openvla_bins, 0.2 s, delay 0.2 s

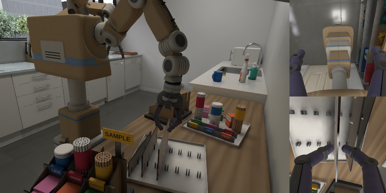R 79 117 661, -10 93 35, -96 -19 23, 14, tips 0 -15 146, 0 15 147. L -216 -298 1276, -3 95 32, 85 19 -49, 126, tips 0 75 146, 0 -74 147. Base. Camera 1309, 3 -95 -32

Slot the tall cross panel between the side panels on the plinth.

128 131 129 128 128 128 29 128 128 128 128 128 128 128 128 128 128 128 128 255 128 128 128 128 128 128 128 128 128
